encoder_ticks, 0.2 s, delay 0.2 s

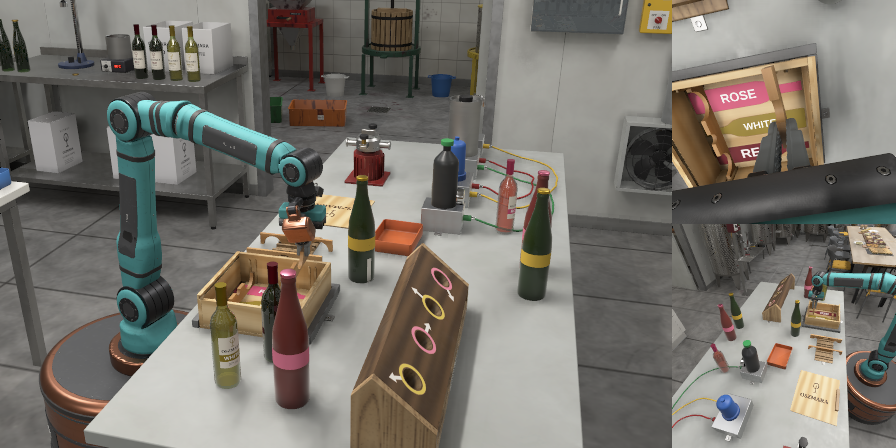R joints 16 0 100 0 80 71, 636 -161 155, 0 1 -100, 100 5 0, 8. Base. Camera 1142 -1710 938, -24 88 -40, 97 26 0
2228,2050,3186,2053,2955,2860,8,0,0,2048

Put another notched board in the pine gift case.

2239,2061,3197,2049,2931,2881,0,0,0,2048
